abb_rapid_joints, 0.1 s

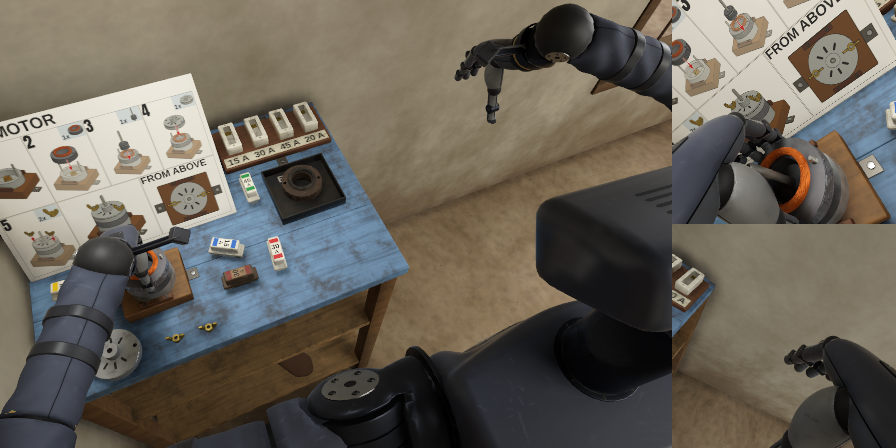R joints 100 48 -77 111 71 -90 61, 543 -178 272, 0 0 -100, 100 0 0, 96, tips 15 -12 123, 21 106 124, 4 106 125, -13 107 122, -28 104 102. L joints 38 93 -46 111 68 -50 36, 478 480 94, -2 1 -100, -99 -14 1, 81, tips 16 -1 125, 21 -97 126, 4 -97 126, -13 -94 121, -28 -94 108. Torso joints 647. Base. Camera 16 292 844, 50 -20 -84, -32 -95 3
T_ROB_R: MoveAbsJ [100.1,47.9,-76.6,111.2,71.0,-89.9,61.2], vmax, fine, tool0;
T_ROB_R: g_MoveTo 96.0;
T_ROB_R: Set_thumb [14.9,-12.1,123.1];
T_ROB_R: Set_index [21.1,105.6,124.2];
T_ROB_R: Set_middle [3.9,106.3,125.3];
T_ROB_R: Set_ring [-12.5,106.7,121.6];
T_ROB_R: Set_little [-28.2,104.4,102.2];
T_ROB_L: MoveAbsJ [37.5,93.3,-46.0,110.8,68.2,-50.2,35.7], vmax, fine, tool0;
T_ROB_L: g_MoveTo 81.1;
T_ROB_L: Set_thumb [16.0,-0.6,125.3];
T_ROB_L: Set_index [20.9,-96.9,125.9];
T_ROB_L: Set_middle [3.7,-96.6,125.7];
T_ROB_L: Set_ring [-12.9,-93.6,121.4];
T_ROB_L: Set_little [-27.8,-93.8,107.5];
Set_torso [647.1];
Set_base [0.0,0.0,0.0];

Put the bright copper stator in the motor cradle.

T_ROB_R: MoveAbsJ [100.0,48.1,-76.5,111.4,71.0,-89.9,61.3], vmax, fine, tool0;
T_ROB_L: MoveAbsJ [37.2,93.3,-46.2,111.0,67.6,-49.8,36.3], vmax, fine, tool0;
T_ROB_L: g_MoveTo 66.5;
T_ROB_L: Set_thumb [16.1,-34.6,123.3];
T_ROB_L: Set_index [19.3,-73.9,126.9];
T_ROB_L: Set_middle [5.7,-85.6,125.7];
T_ROB_L: Set_ring [-12.9,-93.4,121.4];
T_ROB_L: Set_little [-27.8,-93.9,107.6];
